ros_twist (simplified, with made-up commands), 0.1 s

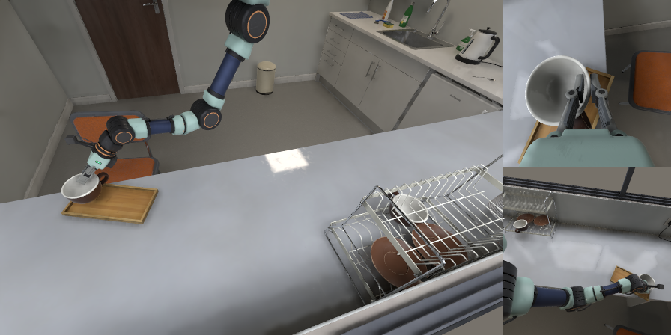R 180 -639 88, 12 -74 -66, -99 -2 -15, 10. Base. Camera 833 -256 710, -64 24 -73, 30 95 4

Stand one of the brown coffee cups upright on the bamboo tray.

twist: {linear: {x: -0.011, y: 0.003, z: -0.078}, angular: {x: 0.00, y: 0.00, z: 0.00}}
gripper: {position: 0.000}
cmd_vel: {linear: {x: 0.000, y: 0.000}, angular: {z: 0.00}}
